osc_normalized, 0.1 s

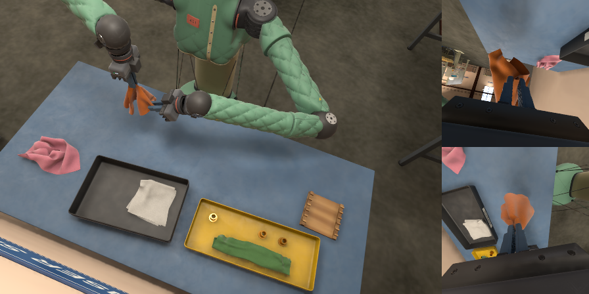R 654 -54 322, 0 7 -100, -100 -10 -1, 4. L 651 5 218, 4 -86 -51, 100 6 -2, 12. Base. Camera 1150 373 1089, -45 -8 -89, -35 93 9

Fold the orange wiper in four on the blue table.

[0.002, -0.005, -0.009, 0.011, 0.006, 0.000, 1.00, 0.000, 0.031, 0.027, 0.071, 0.004, 0.000, 0.89, 0.000, 0.000, 0.000]
